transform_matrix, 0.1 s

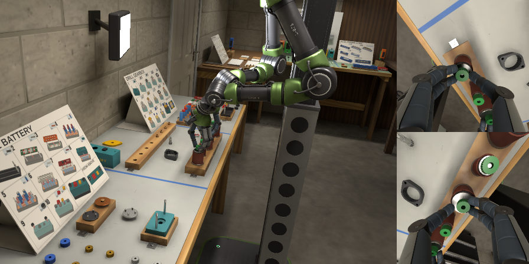R 242 12 108, -1 0 -100, -80 -60 1, 24, tips 0 -24 145, 12 18 146, -12 17 147. L 240 171 108, -1 0 -100, 84 -54 -1, 20, tips 0 19 146, 12 -18 146, -12 -17 146. Base. Camera -20 1394 648, 20 -91 -36, -97 -24 8
right matrix: 0.595 -0.804 -0.007 0.242 -0.804 -0.595 -0.003 0.012 -0.002 0.007 -1.000 0.108; gripper: 0.024; thumb: 0.000 -0.024 0.145; index: 0.012 0.018 0.146; middle: -0.012 0.017 0.147
left matrix: 0.539 0.843 -0.010 0.240 0.843 -0.539 0.000 0.171 -0.005 -0.009 -1.000 0.108; gripper: 0.020; thumb: 0.000 0.019 0.146; index: 0.012 -0.018 0.146; middle: -0.012 -0.017 0.146
base: 0.000 0.000 0.000

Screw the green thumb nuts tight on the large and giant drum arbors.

right matrix: 0.399 -0.917 -0.003 0.242 -0.917 -0.399 0.006 0.012 -0.006 0.000 -1.000 0.106; gripper: 0.020; thumb: 0.000 -0.020 0.144; index: 0.012 0.017 0.146; middle: -0.012 0.015 0.146
left matrix: 0.714 0.700 -0.002 0.240 0.700 -0.714 -0.002 0.171 -0.003 0.000 -1.000 0.107; gripper: 0.016; thumb: 0.000 0.015 0.144; index: 0.012 -0.017 0.145; middle: -0.012 -0.015 0.145
